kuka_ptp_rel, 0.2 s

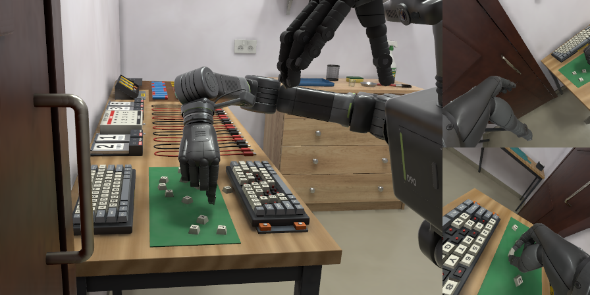R joints 109 31 -82 84 115 -71 -32, 548 -41 37, -8 0 -100, 9 100 0, 3, tips 15 33 125, 16 58 126, 6 44 67, -10 41 59, -22 41 54. L joints 153 55 -83 92 97 -106 39, 461 299 320, 0 0 -100, -100 0 0, 96, tips 15 12 123, 21 -106 124, 4 -106 125, -13 -107 122, -28 -104 102. Torso joints 128. Base. Camera 678 793 387, -17 -94 -29, -99 16 4

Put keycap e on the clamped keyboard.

R: PTP_REL {A1 1.36, A2 4.19, A3 -2.21, A4 12.32, A5 -13.12, A6 8.99, A7 5.01}
R: GRIP(0.0)
L: PTP_REL {A1 -0.43, A2 0.20, A3 -0.16, A4 0.37, A5 -0.08, A6 0.34, A7 0.11}
SET_torso({t1 2.1})
